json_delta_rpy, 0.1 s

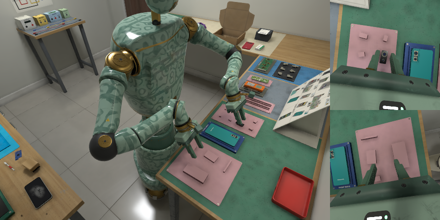R 418 -198 79, 49 2 -87, 4 -100 0, 50. L 493 124 39, 50 -6 -86, -11 -99 0, 30. Base. Camera 629 -642 752, -48 57 -67, 79 61 -4

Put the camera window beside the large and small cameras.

{"right": {"position": {"x": 0.7, "y": -2.1, "z": 0.5}}}
